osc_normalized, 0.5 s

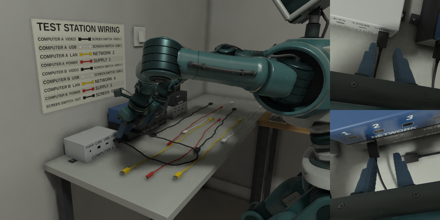R 575 95 82, 51 1 -86, 1 -100 0, 29. L 579 232 75, 51 1 -86, 0 -100 -1, 28. Base. Camera -28 906 420, 51 -81 -27, -84 -54 1

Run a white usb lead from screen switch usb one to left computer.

[-0.257, -0.660, 0.049, -0.005, 0.004, -0.191, 0.57, -0.277, -0.231, 0.097, -0.005, -0.002, 0.263, 0.57, 0.000, 0.000, 0.000]
